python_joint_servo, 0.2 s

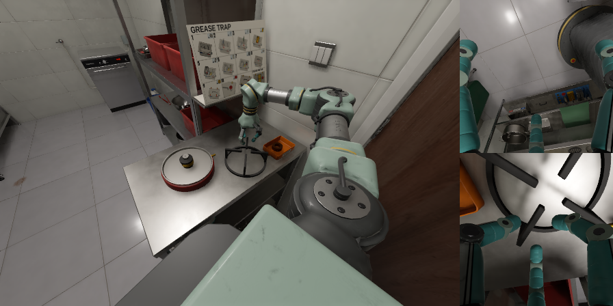R joints 84 78 -89 88 -123 102 123, 424 -550 115, 0 0 -100, 81 58 0, 45, tips 0 -30 147, 26 15 146, -26 15 147. L joints 105 64 -85 117 -123 129 -82, 404 330 271, 0 0 -100, 0 -100 0, 142, tips 0 82 147, 71 -41 147, -71 -41 147. Torso joints 365. Base. Head -47 45. Camera 81 -60 603, 49 -52 -70, -73 -69 0
right.servo_j([1.462, 1.367, -1.555, 1.543, -2.144, 1.779, 2.147])
right.gripper.move(0.045)
right.move_thumb(0.000, -0.030, 0.147)
right.move_index(0.026, 0.015, 0.146)
right.move_middle(-0.026, 0.015, 0.147)
left.servo_j([1.825, 1.120, -1.484, 2.036, -2.139, 2.257, -1.435])
left.gripper.move(0.142)
left.move_thumb(0.000, 0.082, 0.147)
left.move_index(0.071, -0.041, 0.147)
left.move_middle(-0.071, -0.041, 0.147)
torso.move(0.365)
base.move(0.000, 0.000, 0.000)
head.move(-0.814, 0.779)

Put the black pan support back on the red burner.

right.servo_j([1.389, 1.348, -1.556, 1.526, -2.111, 1.677, 2.186])
right.move_index(0.026, 0.015, 0.147)
head.move(-0.812, 0.779)
